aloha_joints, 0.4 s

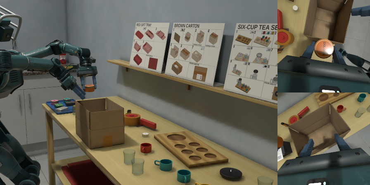R joints 129 61 -125 124 -114 60 70, 507 -257 252, 67 0 -74, -1 -100 -1, 70. L joints 110 11 -105 74 -61 59 -16, 541 -64 254, 14 -43 -89, -95 -30 0, 56. Torso joints 361. Base. Camera 557 -1882 616, 14 97 -21, 99 -14 1
[1.918, 0.198, -1.837, 1.285, -1.066, 1.037, -0.273, 0.51, 2.253, 1.061, -2.186, 2.157, -1.996, 1.052, 1.227, 0.64, 0.361, 0.000, 0.000, 0.000]

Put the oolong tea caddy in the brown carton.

[1.918, 0.198, -1.836, 1.286, -1.066, 1.037, -0.273, 0.48, 2.253, 1.061, -2.186, 2.158, -1.997, 1.052, 1.227, 0.64, 0.361, 0.026, -0.066, 0.004]
